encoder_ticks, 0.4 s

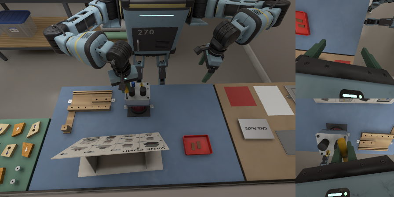R joints 111 36 -82 99 94 -99 -131, 485 -163 1081, 1 -1 -100, 26 -96 1, 15. L joints 129 53 -99 119 -73 87 149, 401 216 1096, 0 -8 -100, -99 11 0, 104. Torso joints 474. Base. Camera 880 -94 1643, -52 5 -85, 6 100 2
3313,2453,1110,3176,3120,917,555,15,3512,2652,922,3406,1221,3034,3746,104,474,0,0,2048

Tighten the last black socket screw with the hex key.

3313,2461,1099,3180,3120,930,946,0,3509,2652,920,3405,1219,3032,3745,104,475,0,0,2048
